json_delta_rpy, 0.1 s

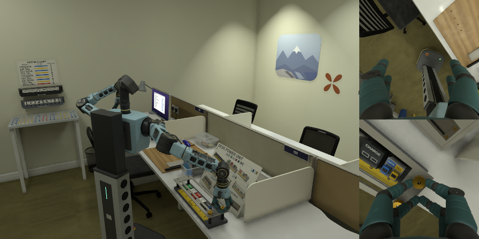R -23 -717 840, 0 0 -100, 16 -99 0, 18, tips 18 -17 131, 19 17 130, -19 6 127, -19 -6 127. L 308 323 1127, 0 1 -100, 34 -94 0, 112, tips 19 66 131, 19 -66 131, -19 -66 131, -19 66 131. Base. Camera -1107 -1225 1672, 79 55 -28, 57 -82 -2

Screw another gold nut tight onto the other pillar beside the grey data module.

{"right": {"position": {"x": 2.2, "y": 3.6, "z": 0.0}, "rotation": {"roll": 0.0, "pitch": 0.0, "yaw": -12.7}, "grip": 0.03}}
